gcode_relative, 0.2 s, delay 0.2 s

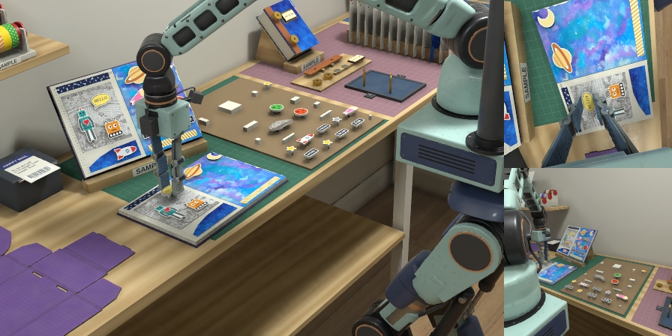R 479 418 50, -1 0 -100, -100 -4 1, 26. Base. Camera -633 1444 917, 57 -66 -49, -77 -63 -4

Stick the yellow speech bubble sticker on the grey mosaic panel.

G91 G1 X0.3 Y-0.2 Z-3.7 A-0.1 B-0.2 C0.0 S22.0
